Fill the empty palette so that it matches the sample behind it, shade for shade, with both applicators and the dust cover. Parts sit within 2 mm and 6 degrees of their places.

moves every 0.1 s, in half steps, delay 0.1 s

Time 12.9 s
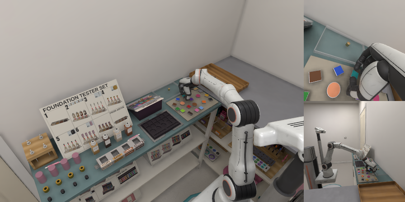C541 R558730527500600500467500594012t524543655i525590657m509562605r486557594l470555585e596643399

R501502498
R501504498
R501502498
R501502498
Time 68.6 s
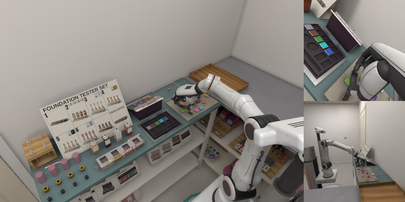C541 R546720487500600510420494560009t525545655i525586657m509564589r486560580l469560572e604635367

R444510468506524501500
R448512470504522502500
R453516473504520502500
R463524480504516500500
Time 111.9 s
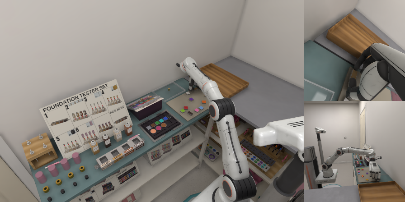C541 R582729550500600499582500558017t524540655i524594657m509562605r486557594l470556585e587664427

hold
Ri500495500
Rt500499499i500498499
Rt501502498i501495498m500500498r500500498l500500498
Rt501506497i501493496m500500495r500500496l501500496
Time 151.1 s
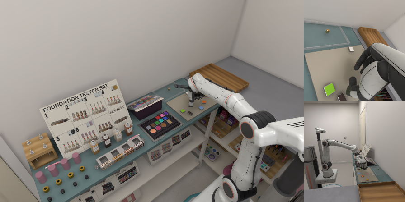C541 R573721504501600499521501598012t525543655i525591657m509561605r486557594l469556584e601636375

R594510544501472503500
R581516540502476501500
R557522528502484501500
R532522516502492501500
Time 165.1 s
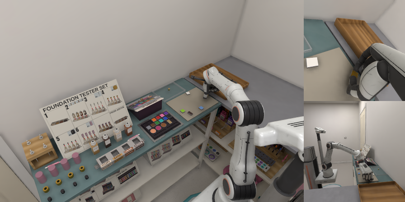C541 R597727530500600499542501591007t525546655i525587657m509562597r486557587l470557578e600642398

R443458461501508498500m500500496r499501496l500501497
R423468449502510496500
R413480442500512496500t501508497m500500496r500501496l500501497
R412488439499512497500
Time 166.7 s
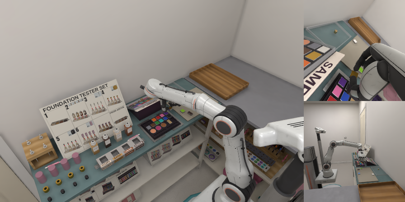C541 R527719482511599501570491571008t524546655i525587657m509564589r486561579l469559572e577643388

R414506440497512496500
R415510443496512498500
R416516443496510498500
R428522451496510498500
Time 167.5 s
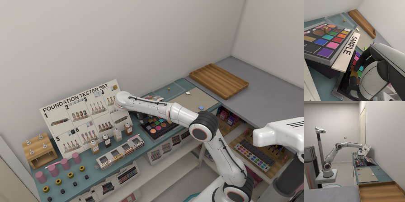C541 R500726464515599499578489561008t524546655i525587657m509564589r486561579l469559572e557653390

hold
R502498501
hold
R504500500
R504504500
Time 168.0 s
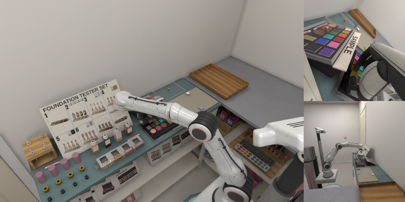C541 R500726464515599498578489561008t524546655i525587657m509564589r486561579l469559572e557654391

R502506501500498500500
R502508501
R503506499
R500502500
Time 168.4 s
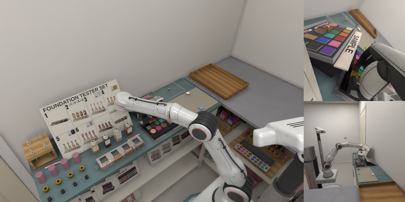C541 R500728464515599498578489562008t524546655i525587657m509564589r486561579l469559572e557654391

hold
R498500499
R498500499500500504500
R502500501501500512500
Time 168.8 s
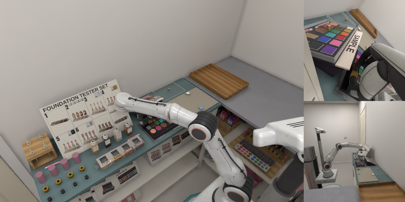C541 R500728464515599498578489562008t524546655i525587657m509564589r486561579l469559572e557654391

R506500501502500514500
R504500500502500510500
R503500499
hold
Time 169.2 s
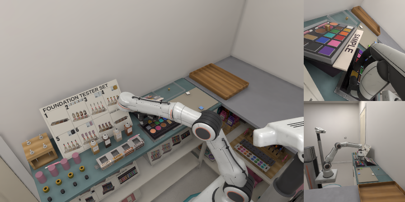C541 R500729464508600499578495562008t524546655i525587657m509564589r486561579l469559572e560651389

hold
Rt501505498i501495498
Rt500501500i500499500
R503498499t500499500i500501500
Rt500498500i500502500
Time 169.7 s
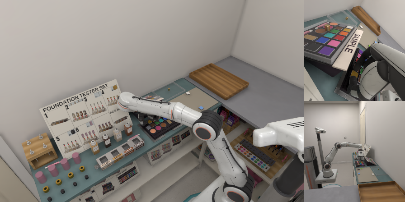C541 R500729464507600499578495562009t524546655i525587657m509564589r486561579l469559572e561651389

Rt500497500i500503500
Rt500498500
hold
hold
R507492504i499501500
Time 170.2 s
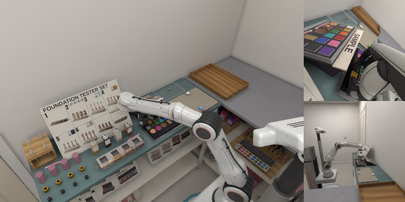C541 R500729464507600499578495562012t524543655i525590657m509564589r486561579l469559572e561651389

R518474513500502500500
R537462529m500499505r500499502l500499502
R559464549499504502500m500498510r500500505l500499505
R575474561499506502500m500498512r500498505l500498505
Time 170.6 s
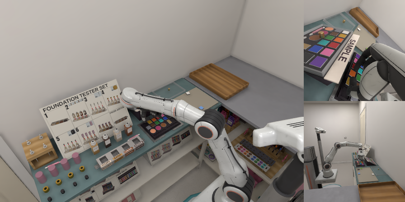C541 R505723469507600499579495561013t524543655i524591657m509563591r486561581l469559573e563650390

R581482566502508501500i500499500m500499510r500497509l501498508
R582490569502506501500m500500506r500497507l501499505
R583494567502506501500r500500505
R585496568502508501500m500500502r500500503l501500502
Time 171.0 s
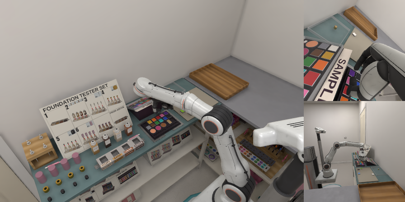C541 R524720486505600498582497557012t524543655i525590657m509562604r486558590l469557582e572647394

R582496569502508501500r500500503l501499503
R581498571502506501500l500499502
R578498569502506501500m500501501r500499502l500499501
R577498571502508501500
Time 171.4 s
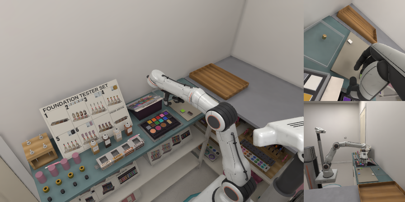C541 R541720501504600497585498552011t524543655i525590657m509561605r486557593l469556584e576648400

R575498574504510500500
R571498577504510500500
R568500580504512502500
R563502584503514504500
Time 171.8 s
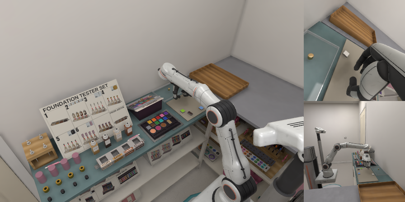C541 R556720519502600498589499545012t524543655i525590657m509562605r486557594l469555584e578653410

R555506587504516502500
R544514577504514502500
R529528554504510502500
R514528527
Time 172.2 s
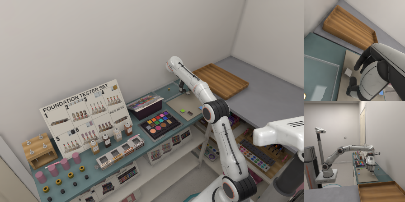C541 R566724535500600498593501536012t524543655i525590657m509562605r486557594l469555584e578665425

R503516508
hold
hold
hold
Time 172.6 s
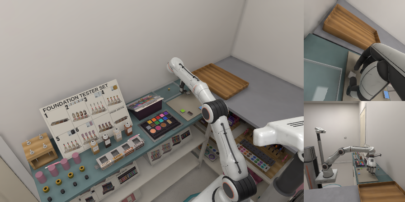C541 R566726537500600499593500536012t524543655i525590657m509562605r486557594l469555584e578665425

R501506498
R501510498
R501514498
R500512500
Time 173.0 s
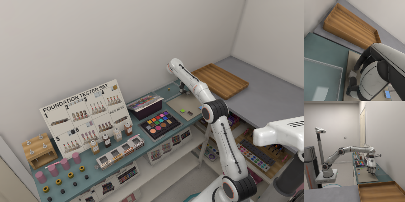C541 R566728536500600500593500536012t524543655i525590657m509562605r486557594l469555584e578665425

hold
R501500498500502500500
hold
hold
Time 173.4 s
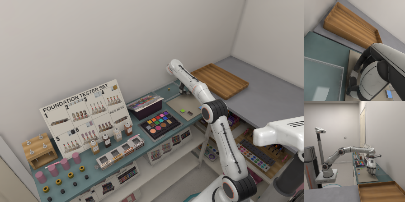C541 R566729537500600500594500535012t524543655i525590657m509562605r486557594l469555584e578666425

hold
hold
hold
R503498499
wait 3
Rt501505500i501495500
hold
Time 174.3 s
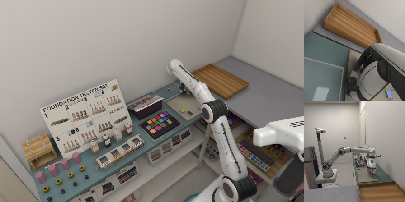C541 R566729537500600500594500535011t524544655i525589657m509562605r486557594l469555584e578666426

Rt500504500i500495500
Rt500499499i500499499
Rt500502498i500496498m500500499r500500498l501500499
Rt501505497i501494497m500499495r500500496l501501496
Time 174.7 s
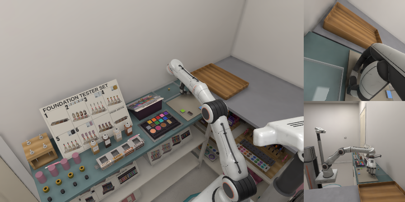C541 R566729537500600500594500535008t524545655i525587657m509562605r486557594l469555584e578666426

Rt501507497i501493497r500500496
Rm500500495r500500496l501501496
R499484493t501508497i502492497m500500495r500500496l501501497
R495462487500498500500i501492497r500500496l501501497
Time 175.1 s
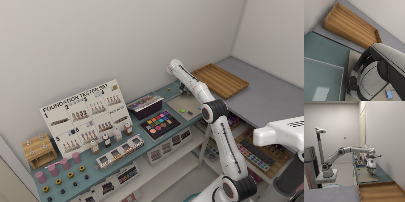C541 R566729537500600499594500535008t525545655i525586657m509562599r486557589l470556580e578666426

R485450468499494497500m500500496r500501496l500501497
R467456439498490495500m500500496r500501496l500501497
R453468419498486495500
R447484412496486494500m500500496r499501496l500501497
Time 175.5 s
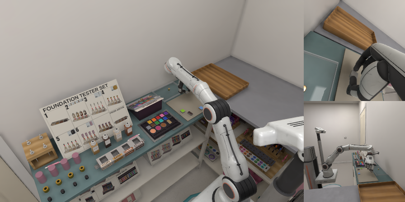C541 R562720527503600499592498540008t525545655i525586657m509562594r486558584l470558576e578660419

R440496413496488494500
R434500416496490494500m500501497r499501497l500501498
R431500422497492496500
R428500425497492496500m500502498r500502499l500501499
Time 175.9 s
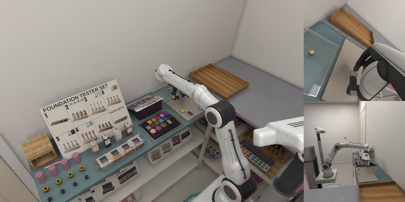C541 R547719507507600499587494549008t525545655i525586657m509562590r486558581l469559573e576649403

R423500425497492496500
R422500426497494496500
R423500429496494498500t500508497r500502499
R421498430496494498500
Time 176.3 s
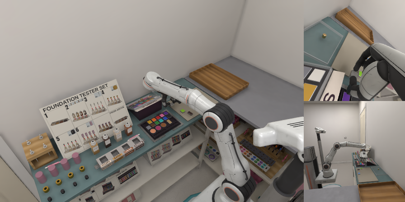C541 R533719493510599499584492553009t525545655i525586657m509564589r486560580l469560572e573648398

R421500430496494498500
R420502432496494498500
R422504433496494498500
R422506433496496498500
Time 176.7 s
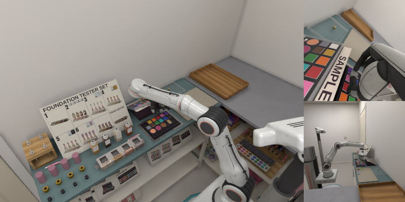C541 R513719476513599499581490558009t524545655i525586657m509564589r486561579l469560572e564650393

R422510431498496499500
R423516434498494499500
R436522444498494499500
R458528464
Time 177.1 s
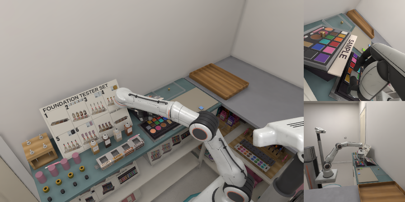C541 R499722463515599499579489560009t524545655i525586657m509564589r486561579l469560572e558653391

R478524481497498501500
hold
hold
hold
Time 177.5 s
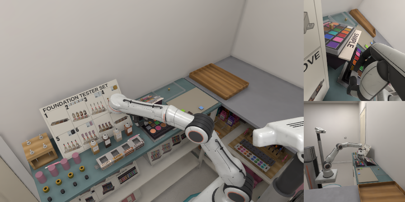C541 R494726459515599498578489561009t524545655i525586657m509564589r486561579l469560572e554656390

R503498499
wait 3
R504502502500502500500
R504506502500506500500
R502508501500506500500
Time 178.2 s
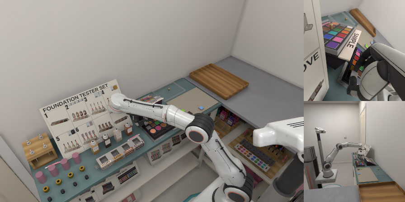C541 R494726459515599498579489561009t524545655i525586657m509564589r486561579l469560572e553656390

R503506499
R502504501
R500502500
R498500499
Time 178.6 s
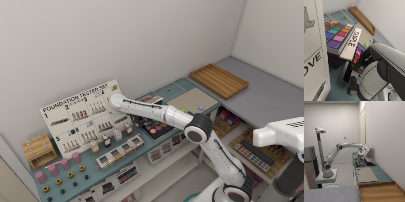C541 R494728460515599498580489559009t524545655i525586657m509564589r486561579l469560572e553657391

R498498499
R500500500502500505500
R504502502503500512500
R506500501502500514500
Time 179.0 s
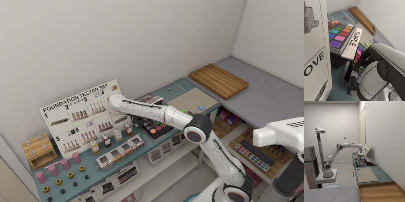C541 R493729460512599498580491559009t524545655i525586657m509564589r486561579l469560572e554655390

R504498500
R503500499
R503500499
hold
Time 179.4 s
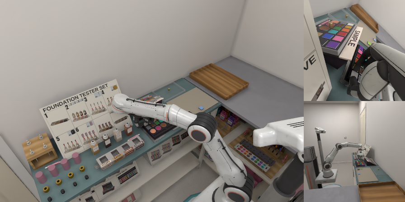C541 R494729460508600499581495559009t524545655i525586657m509564589r486561579l469560572e556654389

hold
Rt501504498i501496498
R503498499t499500500i500499500
Rt500499500i500501500
Rt500498500i500502500
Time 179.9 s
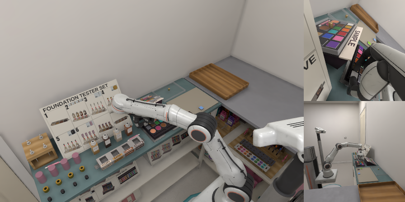C541 R494729460508600499581494559009t524545655i525586657m509564589r486561579l469560572e556654389

Rt500497500i499503500
Rt500496500i499504500
Rt500495500i499508500m500499506r500497504l501497503
Rt500497500i499508500m500499508r500496505l500498504
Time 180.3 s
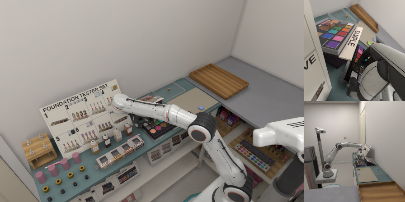C541 R494729460508600499581495559014t523541655i525589657m509564589r486561580l469560572e556654389

Ri499507500m500499508r500497509l501497508
Rt501500500m499500509r500499506l501499505
R508490502500496500500m499500508l501499503
R520474505502488501500m500499507r500500503l500500502
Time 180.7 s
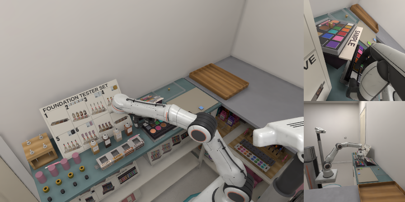C541 R494728460508600499580494560020t524539655i524597657m509562602r486557589l469556580e557653389

R535466510501480503500i500498500r500500503l500500502
R548468515501470503500i501497500r500500503l500500502
R554478517499464502500r500500503l501500502
R556482517499464502500i500498500l501500502
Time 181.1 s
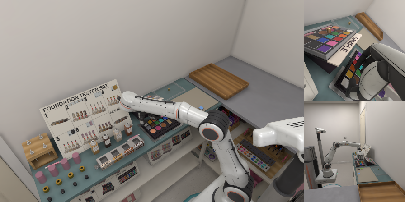C541 R503723463507600500566496575018t524539655i524595657m509561605r486557592l469556582e570645384

R556486517501464503500
R558488517501464503500l500499502
R558492517501464503500
R557492519502464501500
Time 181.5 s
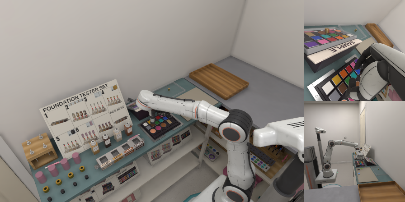C541 R515721467505600501542497591017t524539655i524594657m509561605r486557593l470555585e586638377

R557492519502464501500
R557494519501464503500
R558496517501464503500
R558496517501464503500
